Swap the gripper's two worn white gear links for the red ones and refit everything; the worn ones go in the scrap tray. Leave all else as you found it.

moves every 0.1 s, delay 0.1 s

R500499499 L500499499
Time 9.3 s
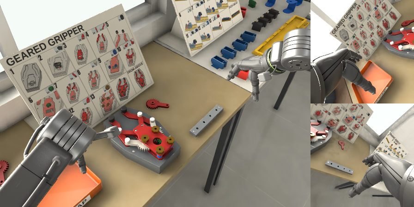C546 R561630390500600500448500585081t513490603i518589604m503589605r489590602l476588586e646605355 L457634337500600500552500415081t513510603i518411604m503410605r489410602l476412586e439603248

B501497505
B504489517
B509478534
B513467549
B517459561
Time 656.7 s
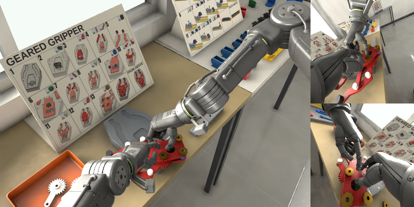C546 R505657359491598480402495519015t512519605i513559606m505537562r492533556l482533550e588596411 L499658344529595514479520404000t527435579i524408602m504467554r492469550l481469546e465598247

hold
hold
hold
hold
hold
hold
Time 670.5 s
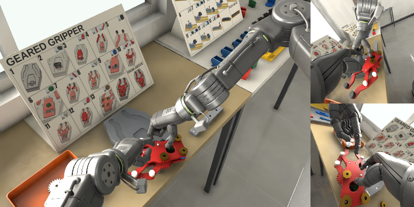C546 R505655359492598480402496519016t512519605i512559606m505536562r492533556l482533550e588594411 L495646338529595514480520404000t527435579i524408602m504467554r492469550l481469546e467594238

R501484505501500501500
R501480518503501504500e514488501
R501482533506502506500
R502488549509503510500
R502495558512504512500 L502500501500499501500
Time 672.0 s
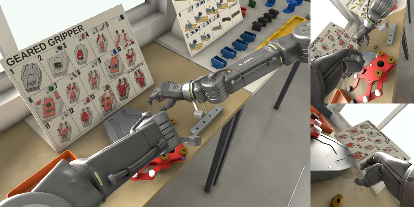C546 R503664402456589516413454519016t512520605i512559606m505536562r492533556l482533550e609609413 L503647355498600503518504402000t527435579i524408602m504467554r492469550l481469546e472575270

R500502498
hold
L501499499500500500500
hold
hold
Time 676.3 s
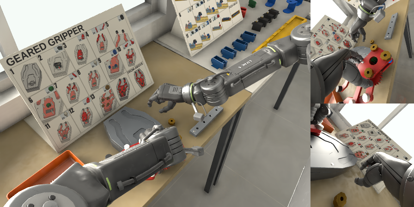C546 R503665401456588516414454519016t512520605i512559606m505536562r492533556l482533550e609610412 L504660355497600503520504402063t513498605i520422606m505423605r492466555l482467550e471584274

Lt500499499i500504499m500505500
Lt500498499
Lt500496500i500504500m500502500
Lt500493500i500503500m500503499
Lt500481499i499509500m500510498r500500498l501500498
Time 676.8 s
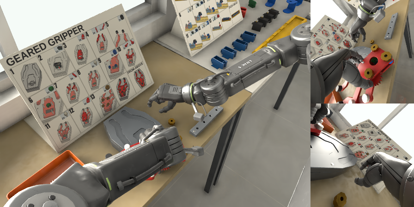C546 R502665401456588516414454519016t512520605i513560606m506536562r492533556l482533550e609610412 L504660355497600503520504402059t513497604i520426605m505427605r492466555l482467550e471584274

Lt500499500i500501500m500501500r499500500l501500500
Lt500487500i500506500m500507500r500500499l501500499
Lt501474497i499513499m500513498r500499498l500499498
Lt500498500i500501500m500501500r500500501l500500501
Lt500491500i500505500m499505500r500500501l500500501
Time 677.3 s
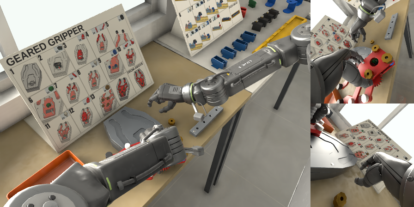C546 R503665401456588516414454519016t512520605i513560606m506536562r492533556l482533550e609610412 L504659355497600503520504402054t514494604i519429605m506428605r492466554l482467549e471584274

Lt500481499i500509500m499510499r500500499l501500499
Lt500480498i500511499m500511498
Li500511499m500511498r500500497
Lt501471495i499514499m500515497l501500498
Lt501474496i499512499m499513498r500500498
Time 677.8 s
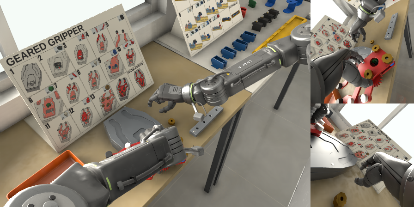C546 R502665401456588516414454519016t512520605i512559606m505536562r492533555l482533550e609610412 L504659355497600503520504402054t513495604i520428605m506429605r492466552l483467547e471584274

L500499499t500482499i499508500m499509499r500500498l500500498
L500498499t500485499i500507500m499507499r500500498l500500498
L500495499t500487499m500506499r500500498
L500493499t500486499m500507499r500499498l500499498
L500490499t500483499i499509500m500508499
L501488499e503489500
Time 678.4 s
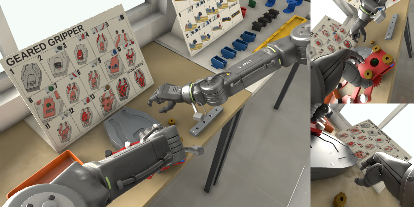C546 R502665401456588516413454519016t512520605i512559606m505536562r492533555l482533550e609610412 L504658355497600503520504402055t513496604i520428605m505428605r492466548l482466544e471583274

L501489499r499499499l500499499
L501491499t501480499i500510500m500509499
Lt501477498i500511499m500511498
Lt501476497i499512499m500512498r500499499
Lt502471496i499514499m499514498
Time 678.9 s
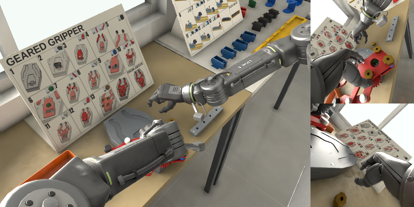C546 R502665401456588516414454519016t512520605i512559606m505536562r492533555l482533550e609610412 L504655355497600503520504402055t513495604i520428605m506428605r491464547l482465543e472580274

Lt502472496
Lt502474497i499513499m499512498
Lt502477497i499511499m500511498
R500499498500500503500 L499497499501501495500t502479498i499510499m500510498
R499499496500500507500 L498495500501502490500t501480498
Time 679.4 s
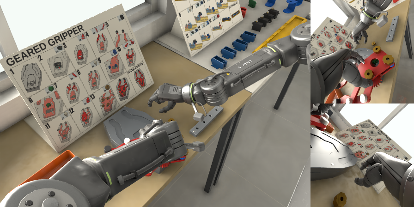C546 R502665401455588516414453519016t512520605i512559606m505536562r492533555l482533550e609610412 L504655355499600503520504402055t514496604i520428605m506429605r492464547l482465543e471580273

R499499494500499510500 L496495503501508489500t501481498i499509499m500509498
R499499493500499512500 L495496507500515492500t500483499m500508499
R499499493499499513500 L494497511500521497500t500484499i500508500m500507499
R499499494499500513500 L494498514500524499500t500485499i500507500
R500499495499500510500 L494498515501524500500e503500510
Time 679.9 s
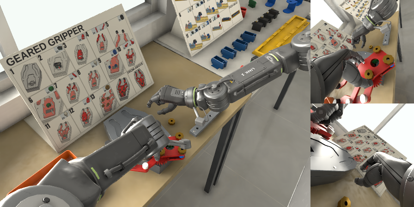C546 R501664399443581515422441519016t512520605i512559606m505536562r492533555l482533550e612616411 L502655358508600502500502400055t513496604i520428605m506428605r492464547l482465543e472578272

L494498515501524501500t501482499i499509500m499508499e498514507
L494498514501524501500t501481499m499509499e494529506
L494499513501525500500t501480498i499510499e493536505
L494500513501525500500t501477498i500511499m500511498
R500499499 L495500513501526499500t501475497i500513499m500512498
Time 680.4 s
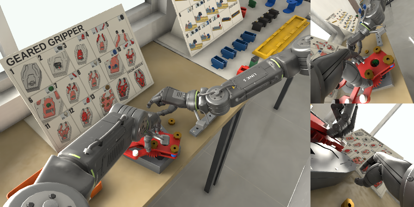C546 R501664399439578515425437520016t512520605i512559606m505536562r492533555l482533550e613618411 L499655365508600499467502406055t513496604i520428605m505428605r492464547l482465543e470587275

L495500514501525499500t501476497i499512499m500511498
L495502513500525499500t499502500i500499500m500497500r500501504l501501503
L495502513501524499500t500506500i499500500m500490501r500502508l501502507
L495503511500522500500i500498500r500502508
L497502508501516500500
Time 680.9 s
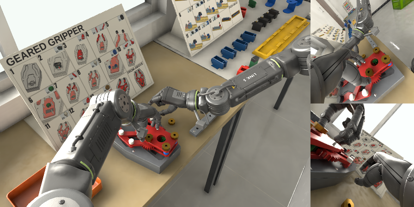C546 R501664399439578515425437520016t512520605i512559606m505536562r492533555l482533550e612618411 L497655371509600497435503424051t512492604i520429605m505429605r492466555l482467549e472600282

L499501504
L500500501500504500500
hold
hold
hold
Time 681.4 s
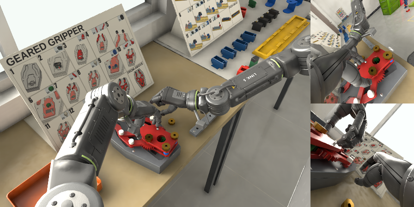C546 R501664399439578515425437520016t512520605i512559606m505536562r492533555l482533550e612618411 L497656372509600496431503428052t512493604i520428605m505428605r492467556l482467550e473602285

Lt500504500i500496500m500496500
Lt500510500i500491500m500491500
Li500491500m500491500
hold
hold
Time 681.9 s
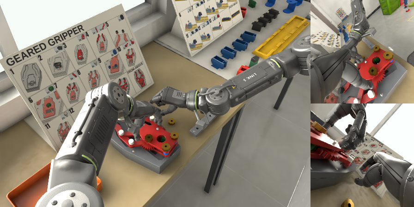C546 R501664399439578515425437520016t512520605i512559606m505536562r492533555l482533550e612618411 L497656372508600496431503428072t512502604i520419605m505419605r492467556l482467550e473602285

hold
L501498498
L503493496
L507490493501498501500
L514490490501494502500e495484488
L520494487502490503500e494479485
L524497485502486503500e495474485
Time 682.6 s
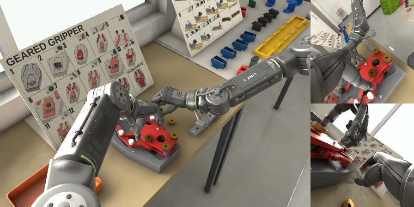C546 R501664399439578515425437520016t512520605i512559606m505536562r492533555l482533550e612618411 L500653369506600498435502424072t512503604i520418605m505419605r492467556l482467550e472598282

L524501486502486503500
L519506488502490502500
L512509492
hold
L502504498500499500500
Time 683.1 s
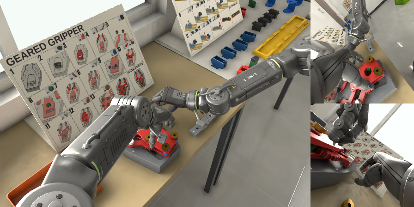C546 R501664399439578515425437520016t512520605i512559606m505536562r492533555l482533550e612618411 L507655366503600501445503417072t512503604i520418605m505419605r492467556l482467550e471592279

hold
hold
hold
L501503498501500499500
L500507498
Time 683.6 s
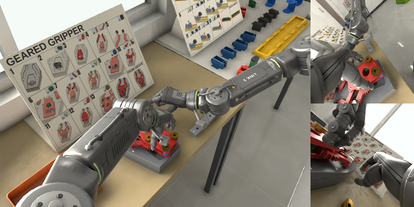C546 R501664399439578515425437520016t512520605i512559606m505536562r492533555l482533550e612618411 L507656366504600501446503416072t512503604i520418605m505419605r492467556l482467550e471592279

L500510498
L500510498501500499500
L501508498
hold
L500501499501500500500
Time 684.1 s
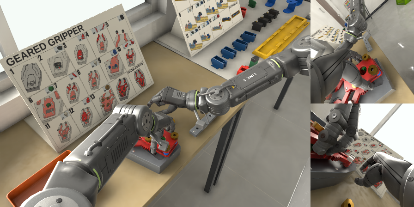C546 R501664399439578515425437520016t512520605i512559606m505536562r492533555l482533550e612618411 L507659366505600502446504416072t512503604i520418605m505419605r492467556l482467550e471595278

hold
L500499499
hold
Lt501494500i500506500m500506500
Li500510500
Lt500494500i500505500m500505500
Lt500494500i500505500m500505500
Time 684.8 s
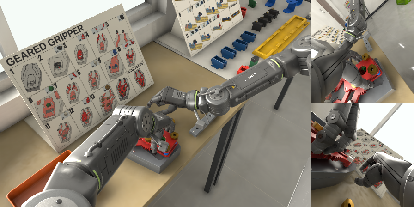C546 R501664399439578515425437520016t512520605i512559606m505536562r492533555l482533550e612618411 L507659366505600502446505416060t513497604i520426605m505424605r492467556l482467550e470595278

Lt500493500i500503500m500503500
Lt501481499i499509500m500508499r500500498l501500499
Lt502469495i499515499m500514498l501500498
Lt502467494i499517499m500516498r500500497
Lt502466493i499520498m500518497l501500498
Lt502474494i499516498m499514497r500500498l500500498
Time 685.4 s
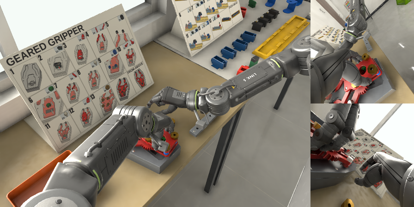C546 R501664399439578515425437520016t512520605i513560606m505536562r492533556l482533550e612618411 L507659366505600502446505416050t513491605i520429605m506428605r492467553l482467548e470595278

Lt501480497i499512499m499511499r500500498
Lt501484498i500510499m500509499r500500498l500500498
Lt501488499i500507500m500506500r500500498
Lt500491500i500505500m500504500r500500498l500499498
Lt500491500r499499498
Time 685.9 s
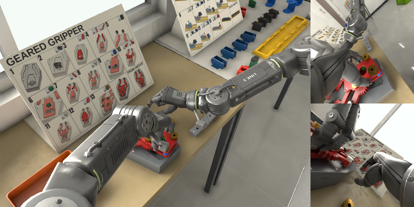C546 R501664399439578515425437520016t512520605i513559606m505536562r492533556l482533550e612618411 L507659366505600502446505416053t513494605i520428605m505428605r492467550l482467545e470595278

Lt500492500r499499499
Li500504500m500503500r500499501l500500501
Lt501492500i500504500m500504500l500500502
Lt501490499i499505499m500505499l500500501
hold
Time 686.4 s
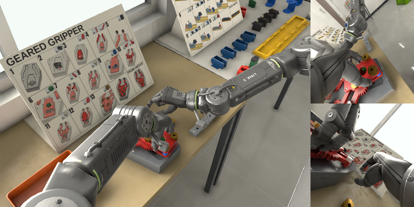C546 R501664399439578515425437520016t512520605i512559606m505536562r492533555l482533550e612618411 L507659366505600502446505416051t512493605i520430605m505429605r492465550l482466545e470595278

L500499498500501500500t501489499i499506500r499499499l500499499
L499498498500502500500t501490499i500505500
L498498498500504500500t500491500i500505500m500504500
L497498498500505501500t500489500
L496499498500506501500t500486500i499507500m500506500
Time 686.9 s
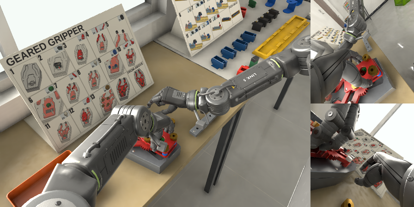C546 R501664399439578515425437520016t512520605i512559606m505536562r492533555l482533550e612618411 L506659365505600502443504418052t512494604i520429605m505429605r491464549l482465545e470596278

L495499498500507501500t501486499i499507500m500506499r500500499
L495499498500508501500t501485499m500507499l500500499
L495498497500508501500t501479498i500511499m500510498
Lt501471495i499515498m500514497
Lt501466493i499518498m499517496r500499499
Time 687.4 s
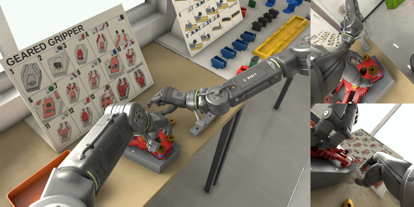C546 R501664399439578515425437520016t512520605i512559606m505536562r492533555l482533550e612618411 L504659365504600501435503424049t513492605i520430605m506430605r491465548l481465544e470599278

Lt502470494i499515498m499514497l501500499
L500499499t501477496i499511499m500510498l501500499
Lt501484498i499508499m500507499r500500499
Lt501487499i499507500m500506499
Lt500492500i500504500m500504500
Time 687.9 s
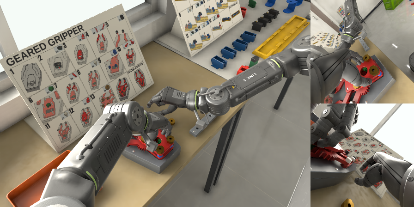C546 R501664399439578515425437520016t512520605i512559606m505536562r492533555l482533550e612618411 L504659365504600501434503425050t513492605i520430605m505430605r491464547l482465543e470599278

Lt500498500i500501500m500501500
Lt500499500i500500499m500500499r500500501
Lt500499500i500499500m500499500
Lt500501500i500498500m500498500l500500501
Lt500503500i500497500m500497500
Lt500508500i500493500m500493500r500500501
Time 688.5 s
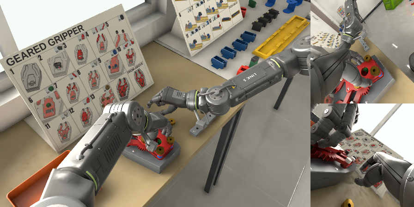C546 R501664399439578515425437520016t512520605i512559606m505536562r492533555l482533550e612618411 L504659365504600501434503425056t513495605i520427605m506427605r491464548l482465543e470599278

Lt500509499i500492500m500492500r500503503l501502503
Lt500505500i500495500m500495500r500501503l500502504
Lt500501500l500501503
Lt500499500r500500502
Ll501500501
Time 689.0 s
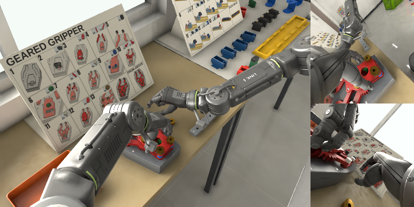C546 R501664399439578515425437520016t512520605i512559606m505536562r492533555l482533550e612618411 L504659365503600501434503425069t512502604i520420605m506420605r491465552l482467547e470599278

Lt500499500r500500502l501500501
L500500498r500500502l500500501
L500501498500500501500l500500501
L500501498500499502500r500500502l500500501
L501501498l500500501
L501501498500499502500l500500501e501494502
L501500498500500501500r500501501
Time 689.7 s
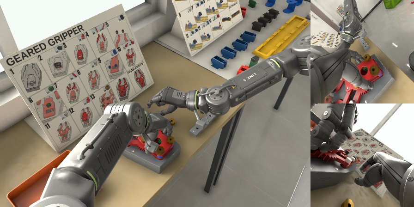C546 R501664399439578515425437520016t512520605i512559606m505536562r492533555l482533550e612618411 L504660365502600501435502424068t513501604i520420605m506420605r491465555l482467549e470598278

hold
hold
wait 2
L500501499t500498500i500502500m500501500
L500502499t500495500i500505500m500505500
Lt500495500i500505500
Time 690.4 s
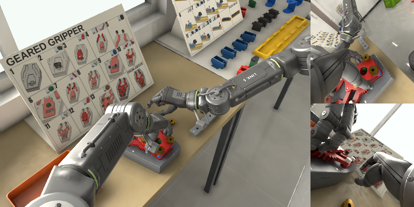C546 R501664399439578515425437520016t512520605i512559606m505536562r492533555l482533550e612618411 L504660365501600501435502424064t513499605i520423605m506422605r491466556l482467549e470597278

Lt500495500i500505500m500505500
Lt500498500i500502500m500501500
Lt500494500i499503500m500503499r500500498
Lt500488500i499506500m500505499l501500498
Lt501487500i499507501m500506500r500500497
Lt501486499i500509500m500508499
Lr500500498l501500498
Lr500500498
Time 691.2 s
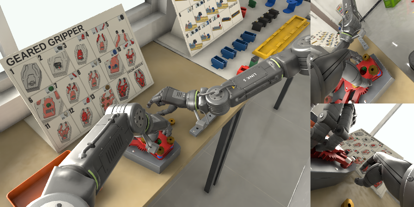C546 R501664399439578515425437520016t512520605i512559606m505536562r492533555l482533550e612618411 L504660365501600501435502424056t513494605i520426605m506426605r492466552l483467547e470598278

Lr500500498l500500498
hold
Lt500487500i499507500m499506500r500500498l500500498
L500499498t500488500i499506500r500500498l500499498
Lt500489500m499505500r500499498
Lt501486499i500507500m500507499
Li500508500r500499499l500499499
Lr500499499
hold
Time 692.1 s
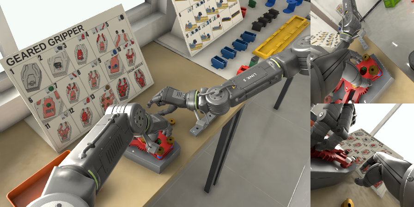C546 R501664399439578515425437520016t512520605i512559606m505536562r492533555l482533550e612618411 L504660365501600501435502424056t512494605i520426605m506426605r492465548l482465543e470598278

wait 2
L500500499500501500500i499508500r500499499l500499500
L500500500
L500500500500502500500
hold
L500500500
L500501500
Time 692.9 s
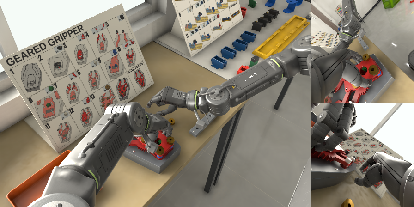C546 R501664399439578515425437520016t512520605i512559606m505536562r492533555l482533550e612618411 L504660365501600501433501425056t513494605i520426605m506426605r492464547l482465543e470598279

hold
L500501499
L500501499
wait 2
L500500499500501500500t499487499i500507500m500506500
L500500499500502500500
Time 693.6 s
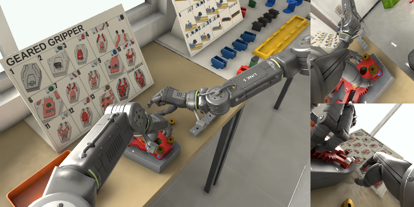C546 R501664399439578515425437520016t512520605i512559606m505536562r492533555l482533550e612618411 L504661365501600501433501426052t513492605i520428605m506427605r492464547l482464543e470599279

L500499499500504500500t498490499i500507500m500506500
L500500499500504500500t498492500i500506500m500505500
L500500499500504500500t498494500i500505500m500504500r500500501l500501501
L500501499500503500500t500496500m500502500r500500502
Lt500496500i499503500r500501503l501501502
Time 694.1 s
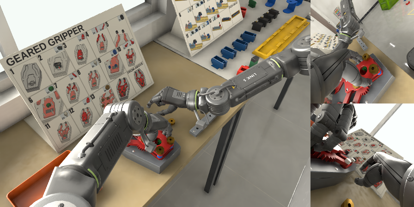C546 R501664399439578515425437520016t512520605i512559606m505536562r492533555l482533550e612618411 L504661365501600501430501429053t513493605i520428605m506428606r492464547l482465543e471600279

Lt499496500i499503500m500501500r500501503l501501502
L500501498t498496500i500503500r500501503l501501503
Lt498496500
Lt498494500r500500502
Lt498489499i500507500m500505499r499500500
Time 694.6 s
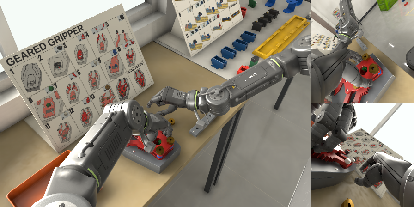C546 R501664399439578515425437520016t512520605i512559606m505536562r492533555l482533550e612618411 L504661365501600500429501429056t514495604i520426605m506427605r492465552l482467547e471600279

Lt499484499i500509500m500507499r500500498l500500499
Lt499483499i500510500m500508499l500500498
Lt499492500i500505500m500504500r500500499l500500499
Lt500501500i499500500m500500501r500500501l500500501
Lt500501500i500499500m500499500
Lt500502500i500498500m500498500
Lt500502500i500498500m500498500r500500501
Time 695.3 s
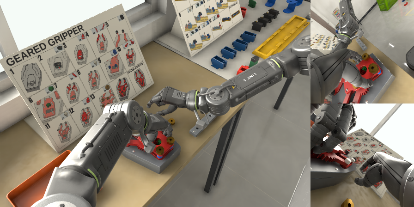C546 R501664399439578515425437520016t512520605i512559606m505536562r492533555l482533550e612618411 L504661365501600500429501429061t514497604i520424605m506424606r492465552l482467547e471600279

Lt500503500i500497500m500497500
Lt500504500i500497500m500497500
Lt499503500i500498500r500500502l500500501
Lt499501500
Ll500500501
Lr500500501l500500501
L501499499r500500501l500500501
L501498499l500500501
Lr500501501l500500501
hold
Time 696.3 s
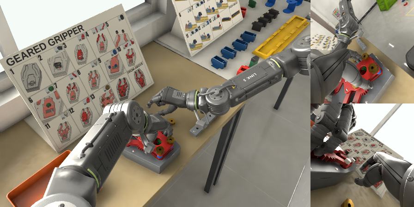C546 R501664399439578515425437520016t512520605i512559606m505536562r492533555l482533550e612618411 L504661365501600500429501429067t513500604i520421605m506421606r492466555l482467549e471600279

Ll501501501
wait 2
L500496499
L500492499
L499488498500497501500
L499488498500494501500
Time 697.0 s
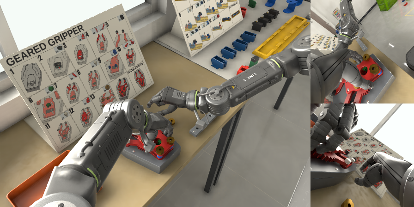C546 R501664399439578515425437520016t512520605i512559606m505536562r492533555l482533550e612618411 L504659365501600500430501428067t513500604i520421605m506421606r492466555l482468550e471599279

L499491498499494501500
hold
hold
hold
hold
Lt500494500i500506500m500505499
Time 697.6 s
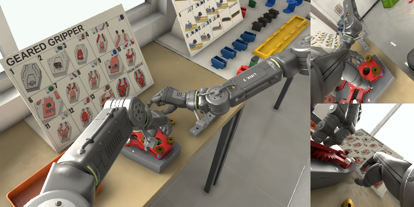C546 R501664399439578515425437520016t512520605i512559606m505536562r492533555l482533550e612618411 L503657365500600499433500425067t513500604i520421605m506421606r492466555l482468550e471596279

Lt500488500i500512500m500511499
Lt500488500i500513500m500512500
Lt500499500i500501500m500502500
Lt500494500i500503500m500502500r500500499l500500499
Lt499499500m500503500r499500500l500499500
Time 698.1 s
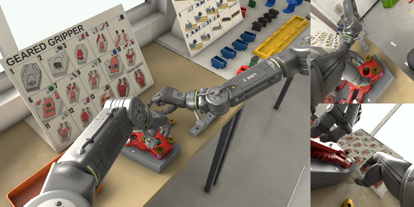C546 R501664399439578515425437520016t512520605i512559606m505536562r492533555l482533550e612618411 L503657365500600499433500426046t513490605i520431605m506431605r492467555l482468550e471596279

Lt500496500i500505500m500505500
Lt500499500i500501500m500501500r500500501l500500501
Lt500493499i500503500m500502499r500500499l500500499
Lt500501500i500501500m499500500r501500500l500501500
Lt500496500i500503500m500503500r500500499
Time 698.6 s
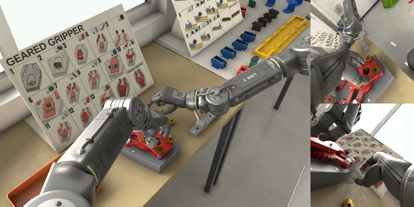C546 R501664399439578515425437520016t512520605i512559606m505536562r492533555l482533550e612618411 L503657365500600499433500426036t513485604i520436605m505436605r492467555l482467550e471596279

Lt500501500i500501500m500501500r500500501l500500501
Lt500495500i500502500m500501500r500499500l500499500
Lt500501500i500499500
hold
hold
Lr500501500
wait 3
L501501499
L502504498
L502505498
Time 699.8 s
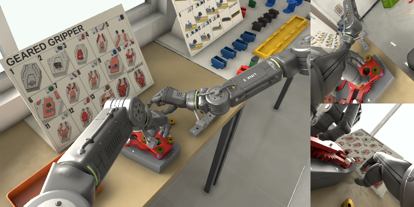C546 R501664399439578515425437520016t512520605i512559606m505536562r492533555l482533550e612618411 L503657365500600499433500426035t513485604i520437605m505437605r492467555l482467550e471597279

L501505498
L500505499
L500506499
L500507499
Lm500499501
